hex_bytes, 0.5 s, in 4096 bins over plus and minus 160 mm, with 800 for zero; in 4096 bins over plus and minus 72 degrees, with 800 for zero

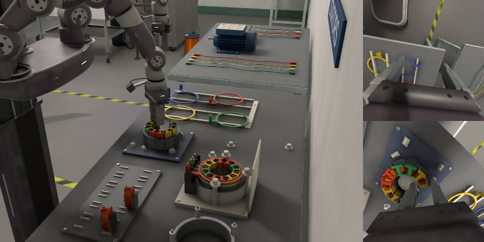R -89 613 1208, 0 100 0, -47 0 89, 38. L -93 498 1669, 0 100 0, 30 0 95, 94. Base. Camera 687, 0 46 89, 100 1 0

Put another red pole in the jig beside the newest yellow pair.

AFD4716C68017FBAF19818017FC7FE800800800000800800800
